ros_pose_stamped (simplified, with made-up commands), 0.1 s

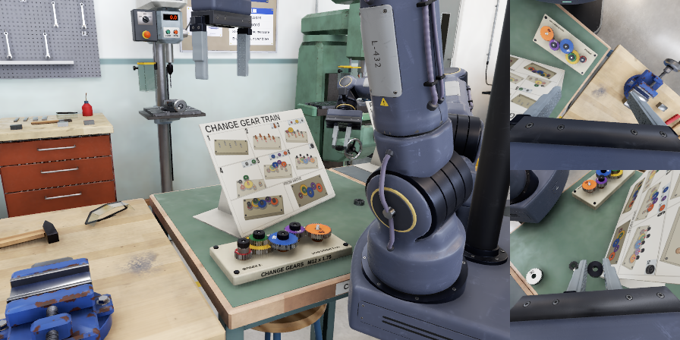R 390 -405 172, -15 67 -72, 97 22 0, 25. L 402 192 418, 0 0 -100, 0 100 0, 110. Base. Camera -18 764 449, 50 -81 -29, -85 -53 1
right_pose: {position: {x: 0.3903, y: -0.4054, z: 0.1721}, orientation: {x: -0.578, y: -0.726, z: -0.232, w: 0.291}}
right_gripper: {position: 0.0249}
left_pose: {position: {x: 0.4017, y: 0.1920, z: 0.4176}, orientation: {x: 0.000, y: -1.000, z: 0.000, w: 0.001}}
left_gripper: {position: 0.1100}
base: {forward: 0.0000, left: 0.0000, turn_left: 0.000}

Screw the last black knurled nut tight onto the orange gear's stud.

right_pose: {position: {x: 0.3680, y: -0.3534, z: 0.1730}, orientation: {x: -0.511, y: -0.774, z: -0.205, w: 0.313}}
right_gripper: {position: 0.0005}
left_pose: {position: {x: 0.4018, y: 0.1918, z: 0.4177}, orientation: {x: 0.000, y: -1.000, z: 0.000, w: 0.001}}
base: {forward: -0.0002, left: 0.0000, turn_left: 0.000}
